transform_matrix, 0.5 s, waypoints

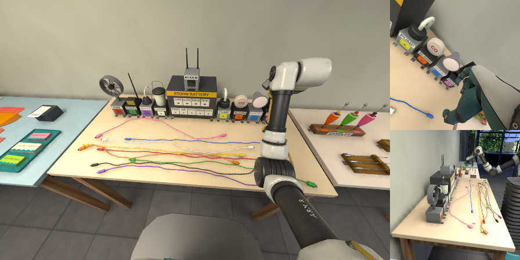R 588 -316 226, 0 -22 -98, 100 1 0, 44, tips 15 5 123, 16 85 120, 6 43 74, -10 40 66, -21 39 59. Base. Camera 96 3 582, 67 6 -74, 8 -100 -1
matrix: -0.009 1.000 0.004 0.588 0.976 0.010 -0.219 -0.316 -0.219 0.002 -0.976 0.226; gripper: 0.044; thumb: 0.015 0.005 0.123; index: 0.016 0.085 0.120; middle: 0.006 0.043 0.074; ring: -0.010 0.040 0.066; little: -0.021 0.039 0.059
base: 0.000 0.000 0.000

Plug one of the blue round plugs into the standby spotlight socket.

matrix: -0.025 1.000 0.014 0.572 0.819 0.029 -0.573 -0.364 -0.573 -0.003 -0.819 0.137; gripper: 0.014; thumb: 0.016 0.026 0.106; index: 0.017 0.064 0.108
